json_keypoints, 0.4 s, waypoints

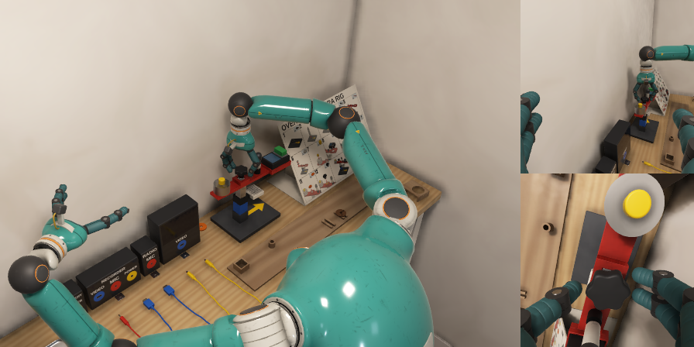R 553 -192 227, -1 0 -100, 95 32 -1, 49, tips 0 -34 145, 12 32 146, -12 33 147. L 467 343 469, 50 -87 -7, -87 -49 -11, 126, tips 0 75 145, 12 -74 147, -12 -74 147. Base. Camera -445 738 1297, 55 -56 -62, -70 -71 2
{"right": {"points": [554.3, -192.0, 346.7, 520.7, -202.9, 226.9, 586.2, -180.7, 226.5], "thumb": [0.0, -33.8, 145.3], "index": [11.5, 32.3, 146.4], "middle": [-11.5, 32.5, 146.7]}, "left": {"points": [407.5, 446.9, 477.0, 403.8, 307.5, 460.4, 530.3, 378.7, 476.7], "thumb": [0.0, 75.1, 145.4], "index": [11.5, -74.1, 146.5], "middle": [-11.5, -74.1, 146.5]}, "base": [0.0, 0.0, 0.000]}

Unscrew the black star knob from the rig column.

{"right": {"points": [554.5, -193.1, 347.7, 519.0, -189.2, 227.9, 588.6, -196.0, 227.5], "thumb": [0.0, -34.5, 145.2], "index": [11.5, 32.6, 146.4], "middle": [-11.5, 32.7, 146.7]}}
